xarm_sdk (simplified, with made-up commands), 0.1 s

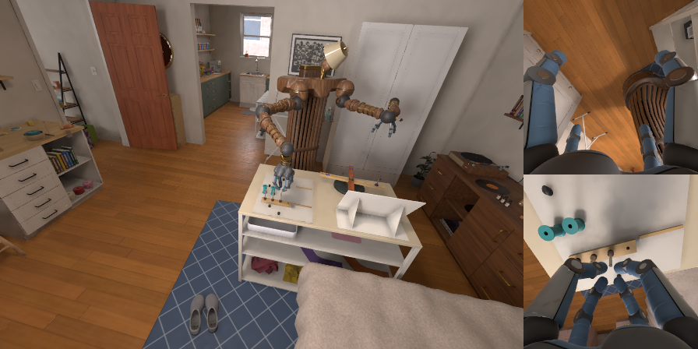R 659 -637 952, 0 0 -100, 100 -6 0, 24, tips 0 -22 179, 22 0 179, 0 22 179, -22 0 179. L 251 662 1080, 0 0 -100, 95 -31 0, 195, tips 0 110 179, 110 0 179, 0 -110 179, -110 0 179. Base. Camera 1700 -1247 1790, -78 34 -53, 37 93 6
right.set_servo_cartesian([658.6, -636.5, 952.2, -179.9, -0.2, 86.8])
right.set_gripper_position(105)
right.move_thumb(0.0, -22.1, 178.7)
right.move_index(21.5, 0.4, 178.9)
right.move_middle(0.0, 21.6, 178.9)
right.move_ring(-21.5, 0.1, 179.1)
left.set_servo_cartesian([251.0, 662.5, 1080.2, -180.0, -0.1, 72.0])
left.set_gripper_position(850)
left.move_thumb(0.0, 109.7, 178.8)
left.move_index(109.8, 0.0, 178.8)
left.move_middle(0.0, -109.8, 178.8)
left.move_ring(-109.8, 0.0, 178.8)
base.move(0.0, 0.0, 0.0)

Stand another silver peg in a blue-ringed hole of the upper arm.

right.set_servo_cartesian([658.5, -636.4, 947.4, -180.0, 0.1, 86.8])
right.set_gripper_position(108)
right.move_thumb(0.0, -22.4, 178.8)
right.move_index(21.8, 0.4, 179.1)
right.move_middle(0.0, 22.2, 179.2)
right.move_ring(-21.6, 0.1, 179.1)
left.set_servo_cartesian([250.8, 662.5, 1080.1, -180.0, 0.0, 72.0])
